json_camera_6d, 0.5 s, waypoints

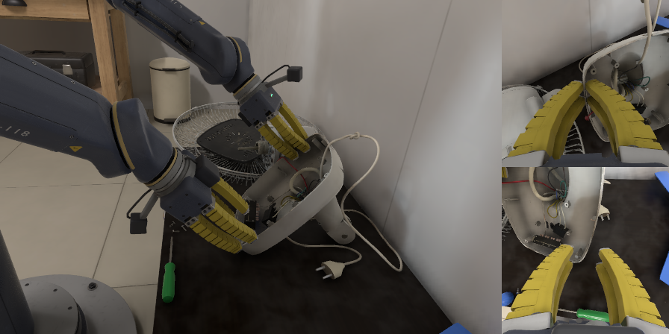R -17 98 549, 60 57 57, 19 59 -79, 42. L 105 -34 694, 66 72 22, -23 47 -85, 0. Camera 432, 5 -88 -46
{"right": {"position": [-0.017, 0.098, 0.549], "rotation": [0.778, -0.580, -0.242, 0.193, 0.586, -0.787], "gripper": 0.042}, "left": {"position": [0.105, -0.034, 0.694], "rotation": [0.714, -0.515, -0.474, -0.226, 0.470, -0.853], "gripper": 0.000}}

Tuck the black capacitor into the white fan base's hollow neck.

{"right": {"position": [-0.017, 0.098, 0.550], "rotation": [0.778, -0.580, -0.242, 0.193, 0.587, -0.786], "gripper": 0.042}, "left": {"position": [0.073, -0.023, 0.670], "rotation": [0.737, -0.565, -0.371, -0.069, 0.483, -0.873], "gripper": 0.000}}
